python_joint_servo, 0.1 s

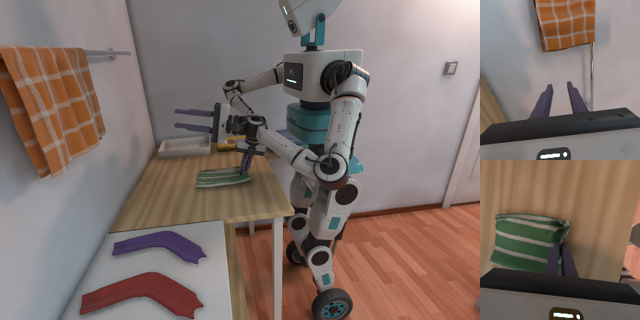R joints 77 13 -114 112 57 -86 22, 352 -65 797, 25 -19 -95, -96 5 -26, 7. L joints 29 38 -49 122 -39 -49 -16, 593 131 1128, 97 -18 17, -18 0 98, 37. Torso joints 398. Base. Camera 518 985 1322, -13 -91 -40, -98 17 -6
right.servo_j([1.352, 0.222, -1.987, 1.957, 0.991, -1.498, 0.387])
right.gripper.move(0.007)
left.servo_j([0.511, 0.665, -0.849, 2.130, -0.683, -0.852, -0.280])
left.gripper.move(0.037)
torso.move(0.398)
base.move(0.000, 0.000, 0.000)

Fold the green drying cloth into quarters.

right.servo_j([1.380, 0.222, -1.980, 2.005, 0.968, -1.542, 0.429])
left.servo_j([0.511, 0.665, -0.849, 2.131, -0.682, -0.852, -0.280])
